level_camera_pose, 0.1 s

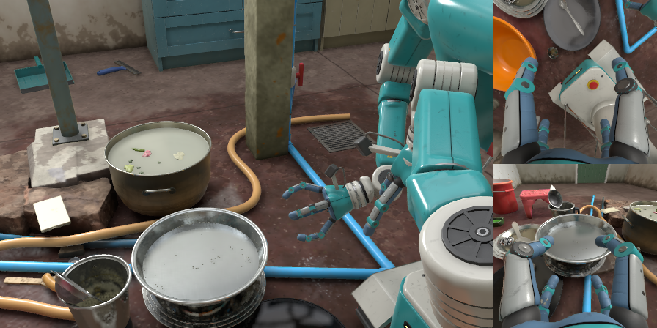R 102 659 806, -94 32 -11, 14 66 74, 82, tips 0 -47 123, 47 0 123, 0 47 123, -47 0 123. L 246 453 546, 0 100 0, -32 0 95, 126, tips 0 73 123, 73 0 123, 0 -73 123, -73 0 123. Camera 895, -1 54 84, 100 1 0
R526665452406532489514566574082t500500500i500500500m500500500r500500500 L562613386500600500468500595126t500500500i500500500m500500500r500500500

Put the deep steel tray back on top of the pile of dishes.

done
